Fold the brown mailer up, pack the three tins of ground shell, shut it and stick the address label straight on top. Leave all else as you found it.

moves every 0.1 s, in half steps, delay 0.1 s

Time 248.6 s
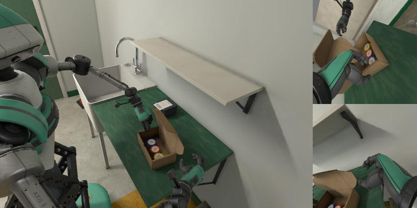C537 R541663369491536593595476519039t515520624i524574625m506574625r490540566l479539560e458618281 L490680436528596503456510589039t514480624i523426625m506424625r490460561l478460557e394612488

R492502527502510512500 L471480569453482488500
R486500528501508506500 L484484542460470501500r500500502l501500501e451514508
R492502515 L494488529461458509500r500500502e461504509
R500500502500502500500 L497492526458448515500r500500502e459500509
L497494524453438518500r500500502l500501501e459498509
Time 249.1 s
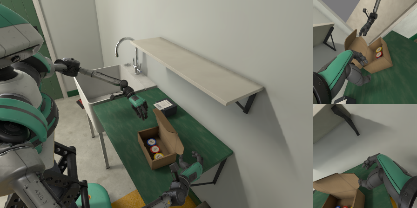C537 R541664373492534594598487513039t515520624i524574625m506574625r490540566l479539560e459618281 L485674450537589473442544568040t514480624i524426626m507426625r490460564l479460559e376618492

L499492524451432520500e464486510
L501496522451428522500e476472513
L505494521451428524500
L508492517449432524500
L511492522449436520500e526434513
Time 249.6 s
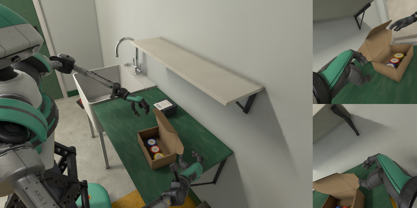C537 R541664373492534594598487513039t515520624i524574625m506574625r490540566l479539560e459618281 L485672454540582459411545503040t514480624i524426626m507426625r490460566l478461560e369613495

L511494524451444518500e529446508
L511492528452454512500e516468504
L511492528451464506500
L515490524458476499500
L520490521467490494500
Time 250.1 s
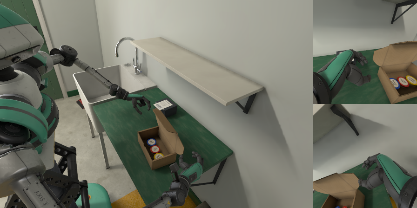C537 R541664373492534594598487513039t515520624i524574625m506574625r490540566l479539560e459618281 L488670460551567446417521448040t514480624i524426626m507426625r490460566l478461560e373604497

L522488517475498489500
L522490517479500487500
L522488515480500485500
L522490517478496485500
L527492510478492485500
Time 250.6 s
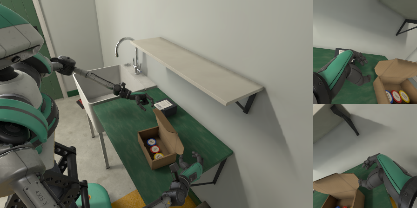C537 R541664373492534594598487513039t515520624i524574625m506574625r490540566l479539560e459618281 L494666464558549434421514441040t514480624i524426626m507426625r490460566l478461560e369620493

L530490500480490483500
L523494497487494488500
hold
hold
hold
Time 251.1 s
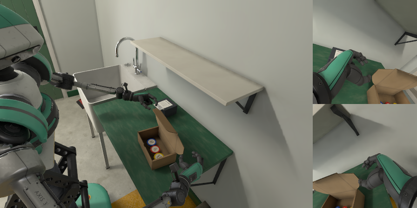C537 R541664373492534594598487513039t515520624i524574625m506574625r490540566l479539560e459618281 L500664465565534432425513435040t514480624i524426626m507426625r490460566l478461560e368638482

hold
R498500504 L501498494
R490500519500502500500 L511498477500498498500
R481500538502504500500 L521498458500496498500
R478500548502508500500 L523498450500492500500
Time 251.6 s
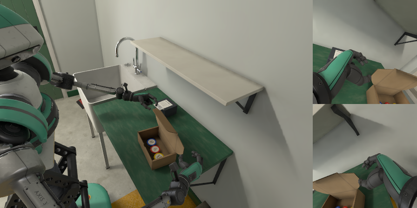C537 R540664375493534594598487512039t515520624i524574625m506574625r490540566l479539560e458618281 L501664463565533432425514435040t514480624i524426626m507426625r490460566l478461560e368637482

R478500544502512500500 L520496456498488500500
R481500536502520500500 L512498467498480498500
R480500528504526502500 L508502471498474498500
R486502512504524502500 L503502478498476500500
R496500499502516500500
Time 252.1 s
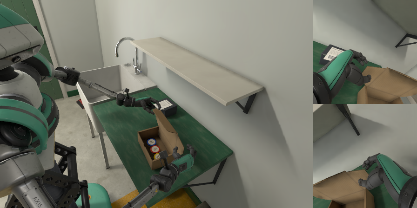C537 R535664385505532595599487499039t515520624i524574625m506574625r490540566l479539560e450632283 L505664454575531441435514425040t514480624i524426626m507426625r490460566l478461560e376630486

R502498498
L502500500500500500500
hold
hold
hold
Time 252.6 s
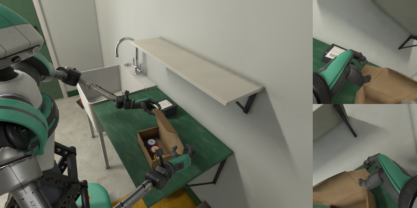C537 R535664385511531594599487492039t515520624i524574625m506574625r490540566l479539560e445640285 L506664452578531445439513422040t514481624i524426626m507426625r490460566l478461560e378630485

R498498500
R498498500
R498498500
hold
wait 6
Re509490495
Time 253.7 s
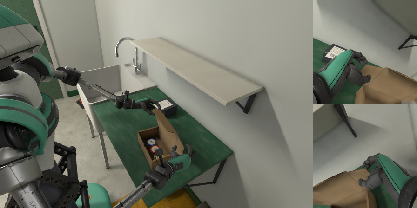C537 R535664385511531594599487492039t515520624i524574625m506574625r490540566l479539560e444640285 L506664452578531445439513422040t514481624i524426626m507426625r490460566l478461560e377630485

hold
hold
Rt500502500i500498500m500499500 L500498500500498500500t501499501i500502500m500501501
R498500500500504502500t500506500i500495500m500495500 L500498500500496500500t501496501i500506500m500504501
R496500501500508502500e490512503 L498498498498492500500t501495500
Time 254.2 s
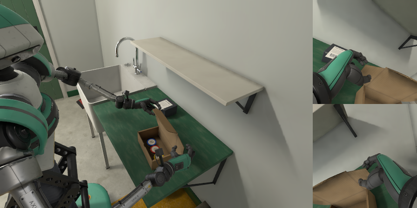C537 R535664385511531594599487492039t515520624i524574625m506574625r490540566l479539560e445638285 L506664452578531445440513421039t514480624i524426626m507426625r490460566l478461560e377630485

R496500501502512500500t500505500i500495500m500495500e481520508 L498500498498486500500t500494500i500506500m500506500
R496500501502516500500t500504500i500495500m500495500 L497500496498482498500t500494500i500506500m500506500
R494500499502520500500t500504500i500495500m500495500 L497500496498480498500i500506500m500506500
R494502499504522502500t500504500i500495500m500495500 L495502495498480500500t500495500i500506500m500506500
R492502499504524501500t500504500i500495500m500495500 L495500495496478499500t500495500i500506500m500506500e511512489
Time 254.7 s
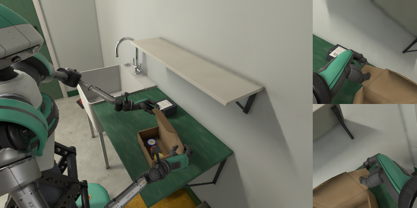C537 R534664385524530593597488479022t515528624i524565625m506565625r490540566l479539560e438646288 L505664452585530456451512414022t515472625i524436626m507435626r490460566l478461560e379633483

R492500499504524501500t500504500i500495500m500495500 L495500495496476498500t500495500i500506500m500506500
R490502499504526502500t500504500i500495500m500495500 L493500491496474498500t500495500i500506500m500506500
R486500500504530502500t500505500i500494500m500495500 L491500489496470498500t500494500i500506500m500506500
R480502499504536502500t500505500i500496500m500495500 L486500484496464498500t500494500i499507500m500506500
R474504501504536501500t500505500i500500499m500494500 L482500480496464498500t500497499i499503499m500502499
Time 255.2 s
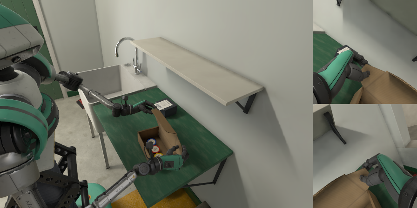C537 R533664385541528587591491459011t515533624i524559626m506559626r490540566l479539560e428655296 L504664451592528473470510405009t515467625i525443626m507442626r490460566l478461560e381637480

R470504500504532501500t500501499i499499499m500499499e431534570 L481502475496468498500t501485494i497509496m499506496r500500498l500500499
R469504504504522501500t501511496i498491497m499494496r500500498l500500499e450520546 L483502474496478498500t503473488i496514493m499510493r500500497l501500497
R469504504502514502500t502522491i497485495m499488493r500500497l500500497e465510524 L485502474498486498500t505467484i496517492m498516491
R469504508t503529486i497482493m499483491l501500497e472506513 L487502472t505471486i497514494r500500497
R470504510500502500500i498487495r500500497e475502507 L487502472r500500497l501499497
